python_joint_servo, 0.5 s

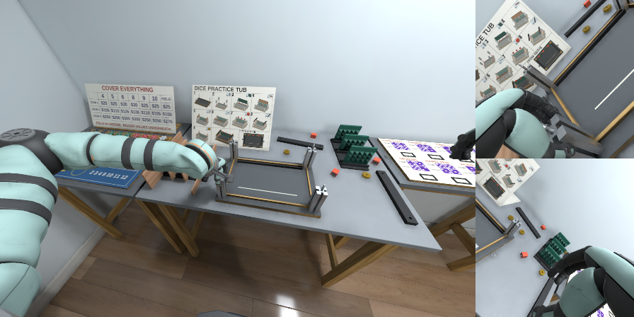R joints 113 109 -75 124 122 -89 70, 431 -330 321, -1 0 -100, 100 1 -1, 40, tips 12 13 104, 20 66 105, 5 66 105. L joints 89 66 -82 123 76 -84 110, 504 156 104, -1 0 -100, -100 1 1, 26, tips 12 -19 104, 20 -58 105, 5 -58 105. Torso joints 210. Base. Camera 168 17 518, 72 17 -67, 20 -98 -3
right.servo_j([1.969, 1.894, -1.306, 2.173, 2.125, -1.562, 1.227])
right.gripper.move(0.040)
right.move_thumb(0.012, 0.013, 0.104)
right.move_index(0.020, 0.066, 0.105)
right.move_middle(0.005, 0.066, 0.105)
left.servo_j([1.561, 1.159, -1.426, 2.144, 1.334, -1.473, 1.919])
left.gripper.move(0.026)
left.move_thumb(0.012, -0.019, 0.104)
left.move_index(0.020, -0.058, 0.105)
left.move_middle(0.005, -0.058, 0.105)
torso.move(0.210)
base.move(0.000, 0.000, 0.000)

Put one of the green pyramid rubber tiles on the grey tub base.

right.move_thumb(0.013, 0.013, 0.104)
left.servo_j([1.560, 1.159, -1.426, 2.144, 1.333, -1.473, 1.919])
left.gripper.move(0.037)
left.move_thumb(0.013, -0.013, 0.104)
left.move_index(0.020, -0.063, 0.105)
left.move_middle(0.005, -0.063, 0.105)
